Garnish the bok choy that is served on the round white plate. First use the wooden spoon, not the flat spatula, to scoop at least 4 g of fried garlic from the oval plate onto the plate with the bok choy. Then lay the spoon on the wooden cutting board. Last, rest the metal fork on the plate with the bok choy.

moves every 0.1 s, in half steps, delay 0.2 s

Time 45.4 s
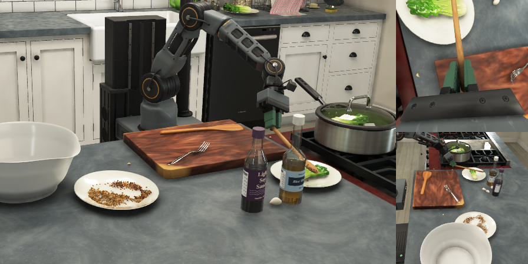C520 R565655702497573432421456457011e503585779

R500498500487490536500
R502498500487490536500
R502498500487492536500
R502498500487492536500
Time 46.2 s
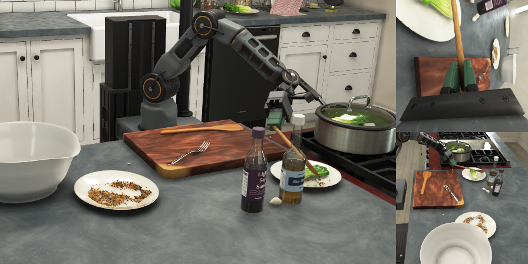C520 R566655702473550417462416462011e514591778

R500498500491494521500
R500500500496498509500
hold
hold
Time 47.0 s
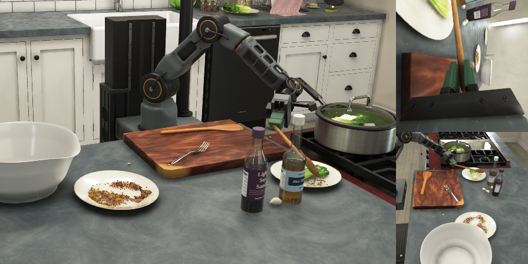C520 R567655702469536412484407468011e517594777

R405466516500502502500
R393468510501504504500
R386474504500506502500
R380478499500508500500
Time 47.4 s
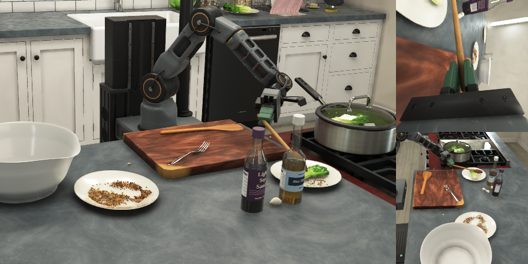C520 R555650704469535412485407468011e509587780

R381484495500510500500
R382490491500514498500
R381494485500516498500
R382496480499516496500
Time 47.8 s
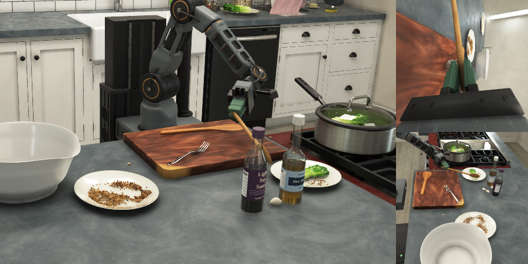C520 R531646704464535414484407468011e493579786

R383500476499518496500
R384502474499520496500
R385504471499522496500
R387504469499522494500
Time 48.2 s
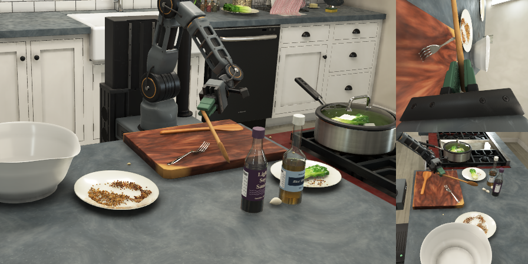C520 R507645700456536418478407471011e482576789

R390504466497524495500
R392506463497524497500
R395508459497524497500
R394510457497524497500
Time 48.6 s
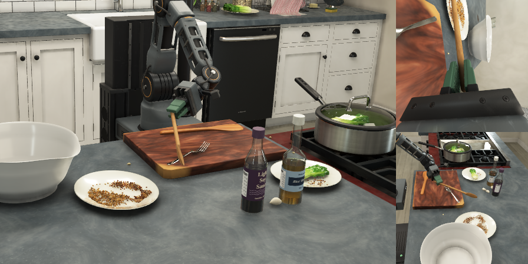C520 R484646694445537425471408475011e478576789

R398512456497522497500
R402514457497520497500
R411518459499518496500
R422522462500516498500
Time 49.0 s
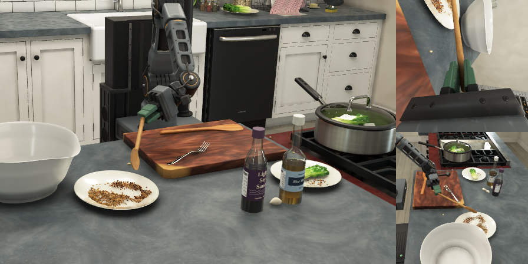C520 R462648685434538435465408482011e477577781

R438526466502514500500
R452530473502512500500
R468532481504508501500
R483530488504504501500
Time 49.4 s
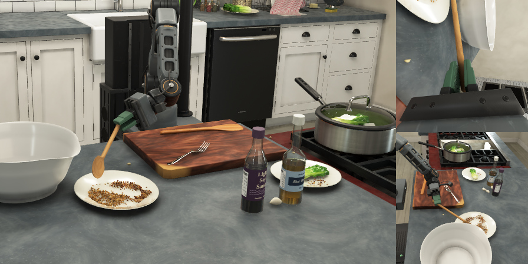C520 R446653677428539443462409486011e475580771

R494520493
hold
R500500500500500500500
hold
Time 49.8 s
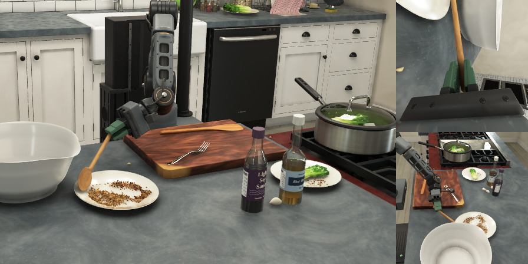C520 R441658674426540447461409485011e474583765

hold
R500500500
R500504500
R500508500
R500510500
R500510500
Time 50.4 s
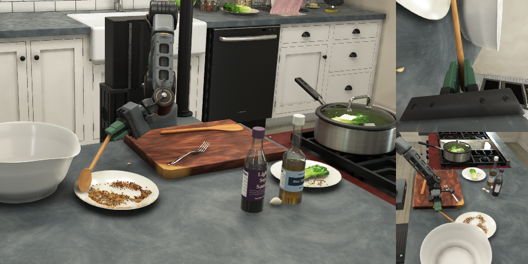C520 R441659674426541447461409485011e474583764

R500510500
R500498500502500500500
hold
hold
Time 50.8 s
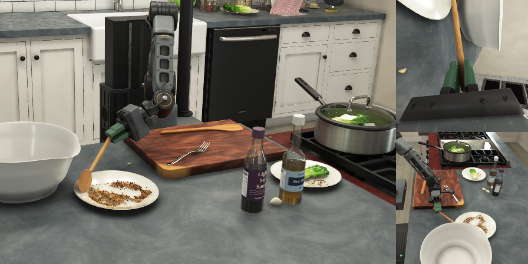C520 R442660674426539446462409486011e474584763

hold
hold
hold
hold
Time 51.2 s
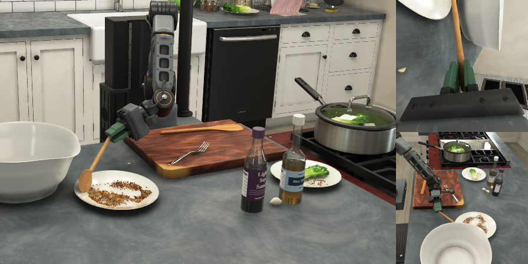C520 R442660674426540446461409485011e474584764

R523506494502504501500
R548510488504508501500
R564510484
R564506484
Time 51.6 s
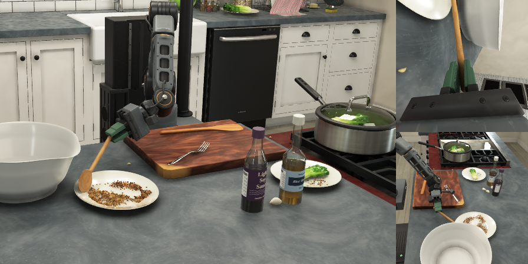C520 R443660674425540447461409486011e475584763

R563502486
R564500486
R564500486
R562502484
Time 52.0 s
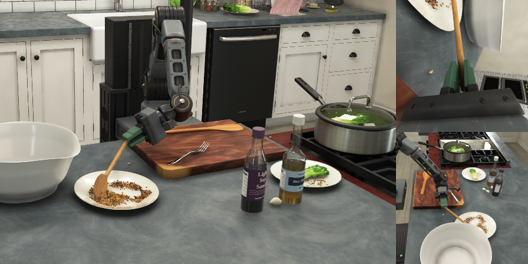C520 R456661671423540450461409486011e481587759

R562502484
R558502485501500498500
R539504492499502486500
R516506496495506470500
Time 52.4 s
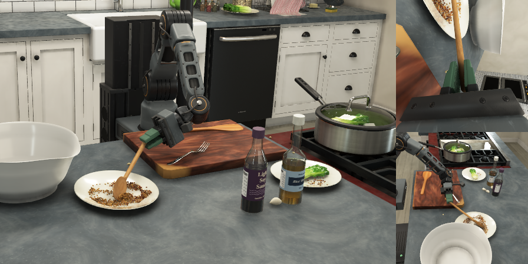C520 R469661668423540450461409486011e486590756

R502506500495508462500
R500506500494508460500
R502508500495508462500
R502508500495510462500
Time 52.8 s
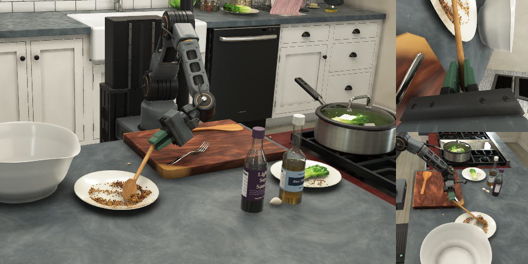C520 R474662667429551451446416491011e487589757

R504508499495510462500
R504508499494508460500
R504508499494508460500
R504506499495510462500
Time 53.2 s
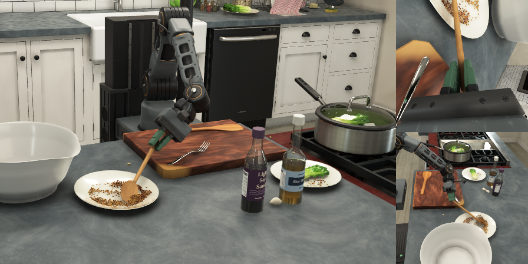C520 R475663667441565452425434501012e484587760

R506508499493510463500
R506506499493510463500
R506504499493510463500
R506504499495510462500
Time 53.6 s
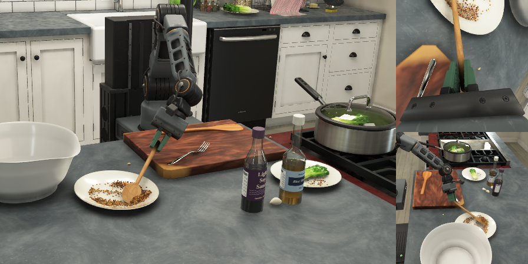C520 R476665667458576451410457509011e480585762

R508502498493510463500
R506502499493508465500
R504500499496506476500
R502500500
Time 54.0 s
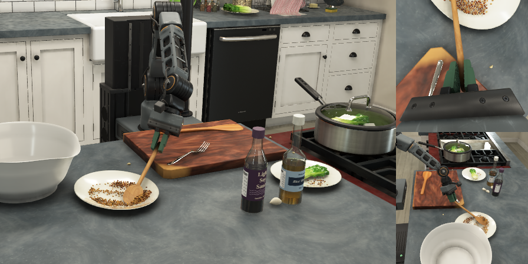C520 R477665666476583449403483518011e477583765

hold
hold
R502498500500500498500
R512492499495508487500
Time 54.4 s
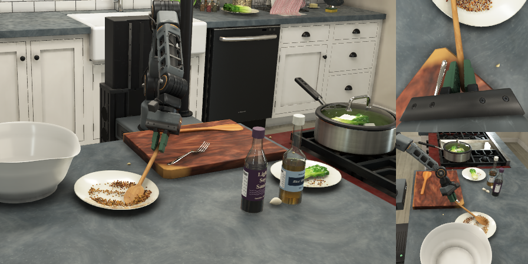C520 R478665666483584448402494521011e476583765

R523482500492516475500
R534474506488518468500
R546470511484518469500
R566466525482516471500
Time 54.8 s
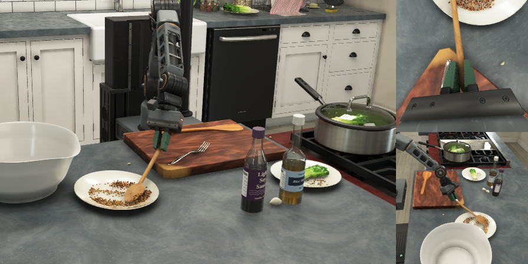C520 R480664666488583446403503526011e476582767

R584464539484510477500
R593466551488502485500
R595472558490496492500
R596482562494490500500
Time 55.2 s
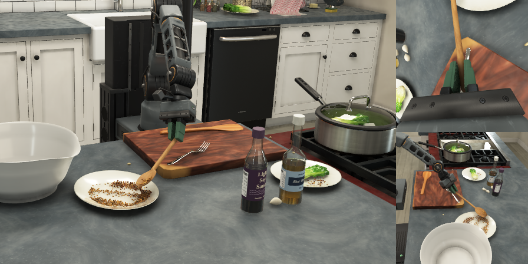C520 R493657671498578437410525535011e477579775

R595488565495486503500
R593494565497482505500
R591498566499478504500
R588502562499476504500
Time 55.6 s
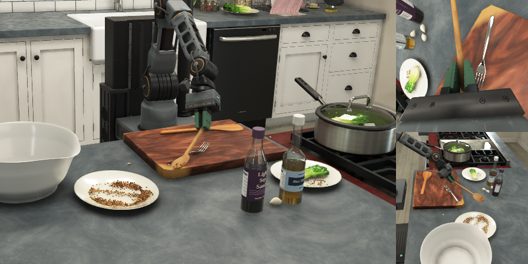C520 R513652684503574433409529528011e479577785

R585504559500472506500
R580506556500470506500
R575508551502468508500
R571508544502466510500
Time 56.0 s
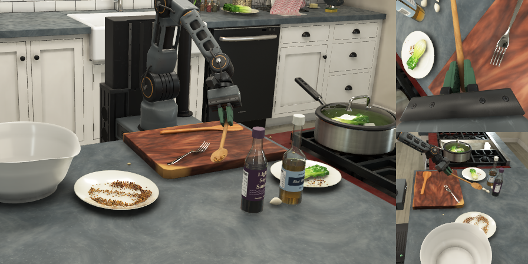C520 R531652697512574433404526512011e480576789

R569508536501464510500
R564508525499464513500
R559506514500464516500
R552504501499466521500
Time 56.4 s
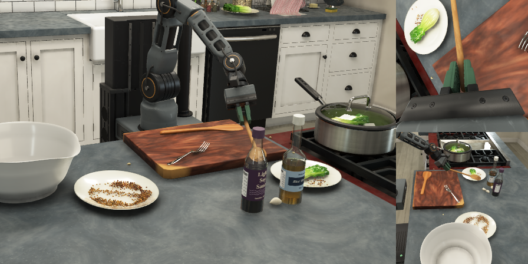C520 R546654706522575438403520489011e482576789

R546504493497466521500
R539504484496468524500
R535504477494470524500
R532504471494472524500
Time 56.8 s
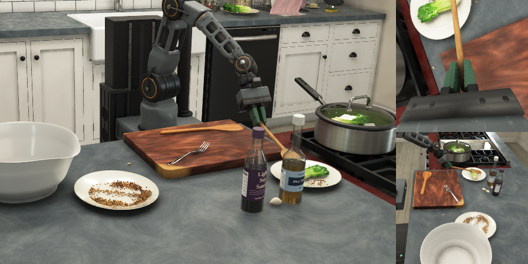C520 R557655707526578444407506465011e488578785

R526502471492474525500
R515500480486480528500
R506498492483488529500
R502498500479490532500
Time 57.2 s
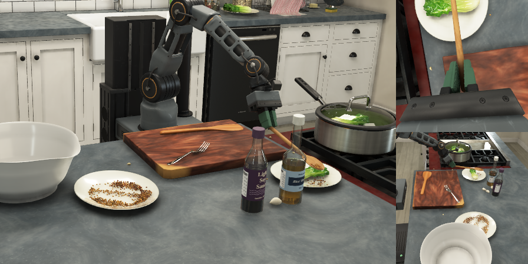C520 R564656702523581446416488447011e495581780

R500498500480492534500
R500500500480492534500
R502500500479492532500
R502498500479490532500
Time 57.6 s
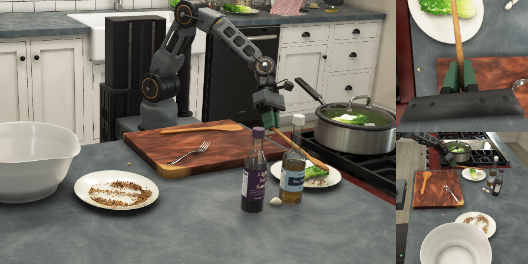C520 R565656701509577437426463444011e499583779

R500498500480490534500
R500498500480490534500
R502498501480492534500
R502498500480492534500
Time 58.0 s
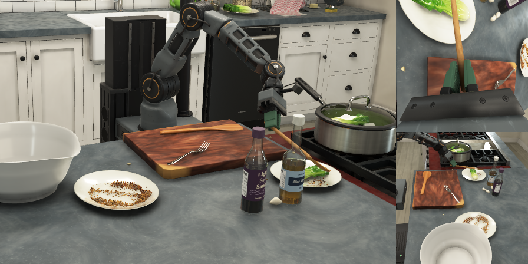C520 R565655701496567426442438447011e503585779

R502498500480490534500
R502498500479490532500
R502498501481490532500
R502500501482490534500
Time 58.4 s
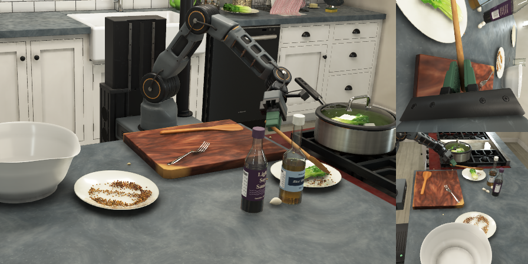C520 R565655701486554417463419454011e508587779

R502498500481490532500
R502500500486494520500
hold
hold
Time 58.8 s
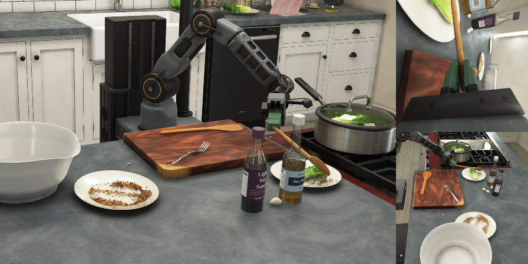C520 R566655701482538409486408464011e512590779

hold
hold
hold
R467488500
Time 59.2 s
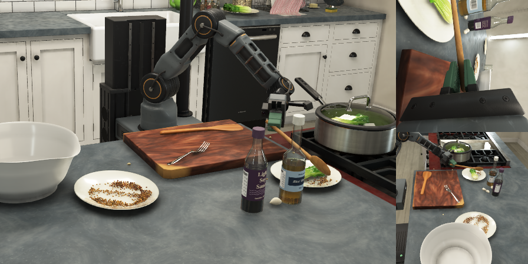C520 R566655701481535408490407466011e513590779

R432476501499500502500
R403470500
R393474494498502500500
R387478487498504500500
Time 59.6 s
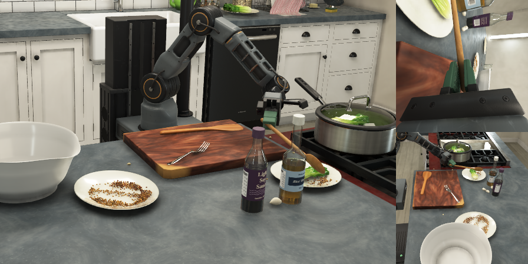C520 R560653701481535408490406466011e508587780

R385484484498504500500
R384490482498506500500
R385492478498508499500
R386494473498510499500
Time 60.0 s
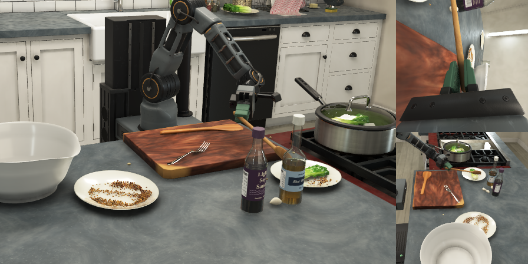C520 R537648699480534408490406468011e493579784

R385498471498510499500
R387500469498512499500
R388502466500512498500
R388502464500512498500
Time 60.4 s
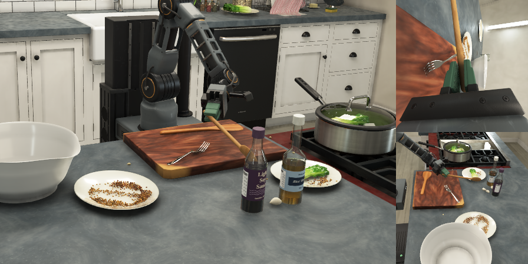C520 R513647694475533409488406470011e483577787

R387502462499514496500
R389502460499514496500
R390502458500514498500
R392504455500514498500
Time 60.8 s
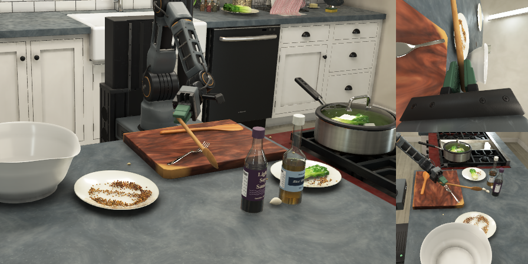C520 R489648686468533411483406471011e477576788

R392504455500514498500
R393504451500514498500
R395506450500514498500
R396510448500512498500
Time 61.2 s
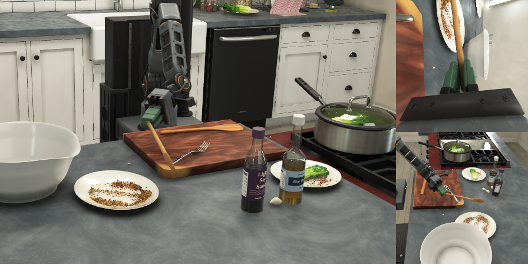C520 R467649678460534415479406473011e475577783

R398512449500510498500
R405514452500510498500
R417518457500510500500
R435526463500508500500
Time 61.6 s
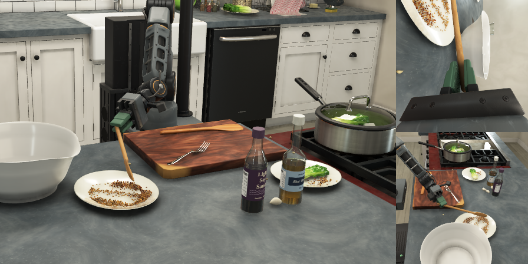C520 R445650667453534418476406474011e471580773

R449530470500506500500
R468532479502504500500
R483532488504504499500
R495522495
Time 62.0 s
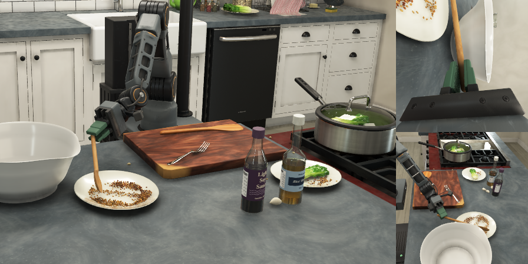C520 R430655660449535422474407475011e466584763

hold
hold
hold
R521504503502502501500
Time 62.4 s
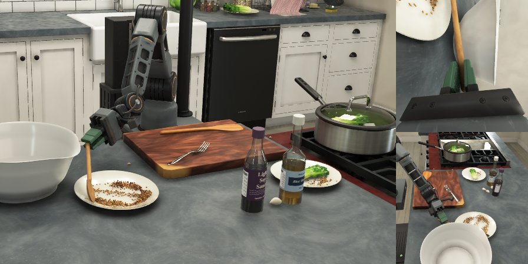C520 R428660658448536423473407475011e465586759

R541508508
R551510514
R550510516
R550506516
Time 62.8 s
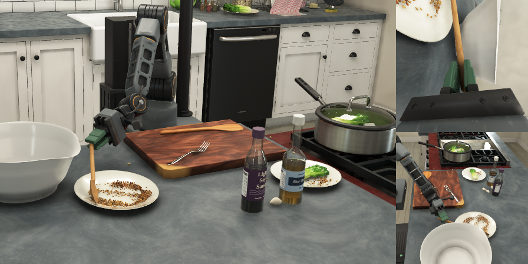C520 R432660659447537424473407474011e466586760

R550502516
R550500516
R546496517
R534472514501496504500
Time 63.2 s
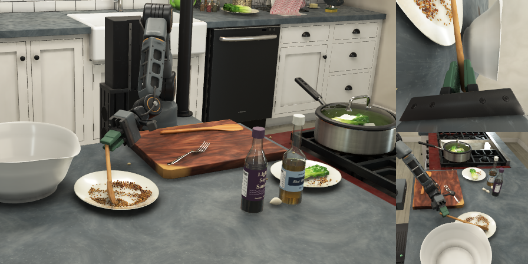C520 R441662662447537424473407474011e471585761

R522450513500490506500
R528456520498484509500
R540482527496482509500
R542510529496482509500
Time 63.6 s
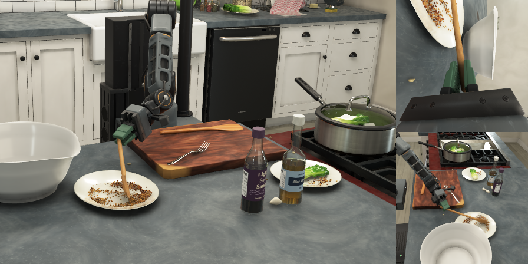C520 R450657666449536422476407473011e473582767

R530526521498486509500
R496530501499492504500
R465526482
R444520475
